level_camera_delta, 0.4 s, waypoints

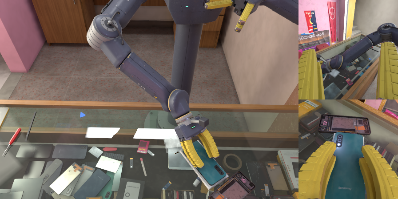R 204 755 401, 46 52 -72, -84 -1 -54, 48. L 243 387 739, -76 7 -65, -64 -19 74, 110. Camera 798, 0 74 68, 100 0 0

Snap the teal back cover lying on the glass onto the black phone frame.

R500506500500500500498 L500500500
